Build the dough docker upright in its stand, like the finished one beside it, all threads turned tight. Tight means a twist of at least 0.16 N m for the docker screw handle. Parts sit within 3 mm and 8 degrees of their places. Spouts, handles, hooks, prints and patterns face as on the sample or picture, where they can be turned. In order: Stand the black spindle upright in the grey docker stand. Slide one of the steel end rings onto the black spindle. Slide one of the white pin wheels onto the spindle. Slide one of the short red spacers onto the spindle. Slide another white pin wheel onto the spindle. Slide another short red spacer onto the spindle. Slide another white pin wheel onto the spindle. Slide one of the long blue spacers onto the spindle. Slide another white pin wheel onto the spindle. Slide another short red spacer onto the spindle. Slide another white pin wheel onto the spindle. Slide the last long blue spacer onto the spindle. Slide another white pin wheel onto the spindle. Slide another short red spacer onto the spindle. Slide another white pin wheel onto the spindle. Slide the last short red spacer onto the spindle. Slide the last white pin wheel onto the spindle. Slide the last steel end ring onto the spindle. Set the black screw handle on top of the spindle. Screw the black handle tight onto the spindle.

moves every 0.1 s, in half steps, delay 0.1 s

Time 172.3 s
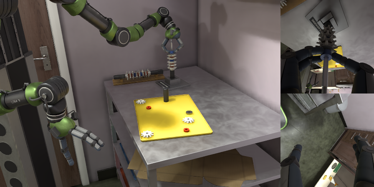C522 R444625443554582482578443475126t500425646i512574647m488574647e346582474 L539602648490593464596500472017t500517629i512484629m488483631e465564615

Lt500504500i500495500m500495500
L496498498t500505500i500493501m500495500
Li500493502
Lt500503501i500493502
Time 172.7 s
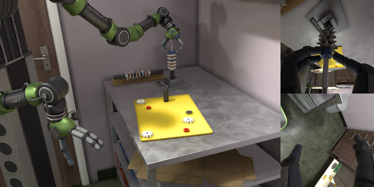C522 R444625443554582482578443475126t500425646i512574647m488574647e346582474 L539602648490593464596500472027t500522629i512479630m488478631e465565615

Li500498501
L498490499i500501500
L497480501
L502470514t500509500i500493500m500492500
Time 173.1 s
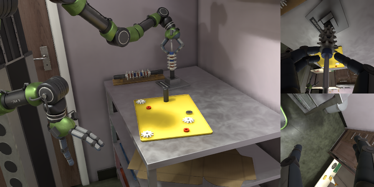C522 R444625443554582482578443475126t500425646i512574647m488574647e346582474 L538602648490593464596500472031t500524630i512475631m488476631e465565615

L509464536t500510501i500491501m500490501
L515466555
L518468563
L513476549t500502501i500498501
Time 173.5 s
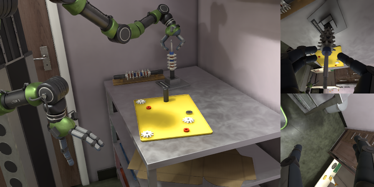C522 R444625443554582482578443475126t500425646i512574647m488574647e346582474 L540597653490593464596500472047t500533630i512468632m488468632e467560618

L508482520503502499500
L503488481503506499500
L501490440504510497500
L501492404507514495500
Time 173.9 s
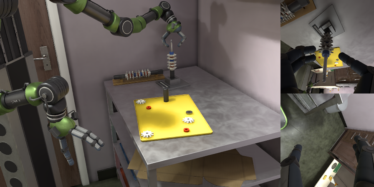C522 R444625443554582482578443475126t500425646i512574647m488574647e346582474 L542595657489593465595500470051t500535631i512466632m488467632e470555621

L499494377508518493500
L499498360508522493500
L499504352508524493500
L500512350508524493500
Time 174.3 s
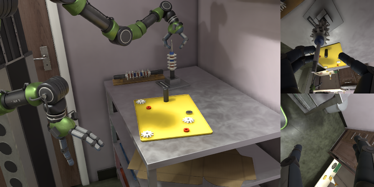C522 R444625443554582482578443474126t500425646i512574647m488574647e346582474 L543594638489595470592498461051t500535631i512466633m488467632e467567608

L500518350508524493500
L499522352508524493500
L500526352508524493500
L500532352508524493500
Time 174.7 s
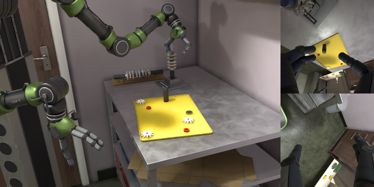C522 R444625443554582482578443475126t500425646i512574647m488574647e346582474 L543597614490597477586497449051t500535631i512466633m488467632e464576595

L499536354508524493500
L499540354508524493500
L499544356508524493500
L499548359508524493500
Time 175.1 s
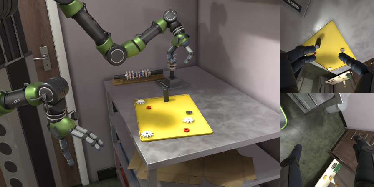C522 R444625443554582482578443475126t500425646i512574647m488574647e346582473 L544603591491598483578497437051t500535631i512466633m488467632e459582583

L499552360508524493500
L499558363506524492500
L499562363506524492500
L499568368508524493500
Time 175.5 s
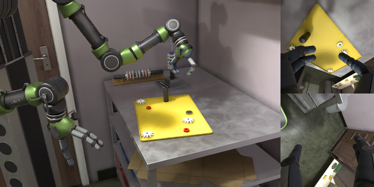C522 R444625443554582482578443475126t500425646i512574647m488574647e346582474 L544612569492599489569497427051t500535631i512466633m488467632e455585573

L499574369509524491500
L498580376509522491500
L499590381509522491500
L498594394506522492500
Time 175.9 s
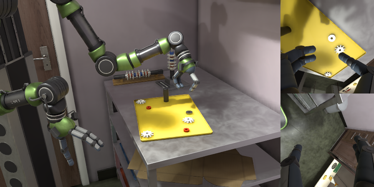C522 R444625443554582482578443474126t500425646i512574647m488574647e346582474 L545623551495600494560498420051t500535631i512466633m488467632e453587568

L499596408506522492500
L498586428506518492500
L498568450505514494500
L497544470
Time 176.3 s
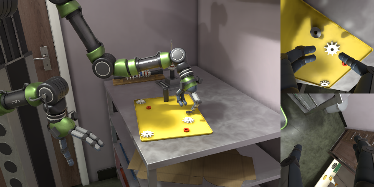C522 R444625443554582482578443474126t500425646i512574647m488574647e346582474 L545640534499600499549500413051t500535631i512466633m488467632e452587562

hold
hold
hold
hold
